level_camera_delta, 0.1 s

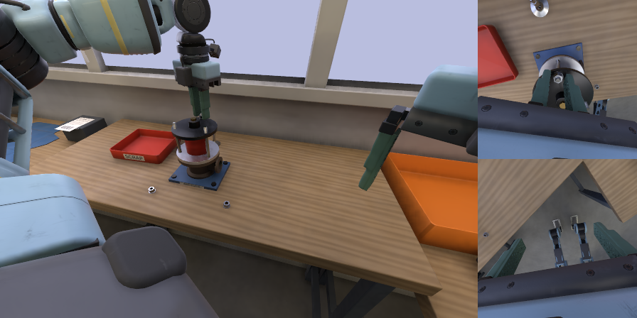R 196 150 128, 0 100 0, 70 0 -71, 110. L -97 192 474, 0 100 1, 77 0 -64, 22. Camera 357, 0 58 81, 100 0 0

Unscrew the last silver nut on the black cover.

L501500500499559501500
